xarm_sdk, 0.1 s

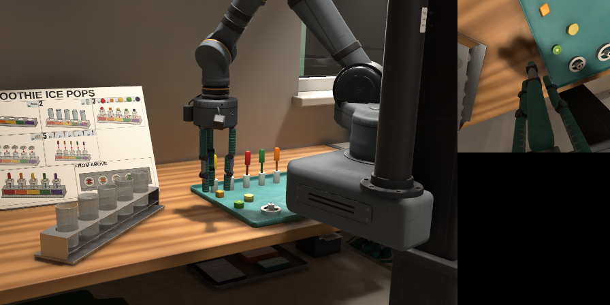R 466 67 79, -1 0 -100, 14 -99 0, 43. Base. Camera -497 865 445, 73 -64 -23, -65 -76 2
arm.set_servo_cartesian([466.4, 66.7, 78.5, -179.8, 0.4, 7.9])
arm.set_gripper_position(283)
base.move(0.0, 0.0, 0.0)

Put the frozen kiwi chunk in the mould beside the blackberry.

arm.set_servo_cartesian([464.2, 13.3, 64.5, -179.9, 0.5, 7.6])
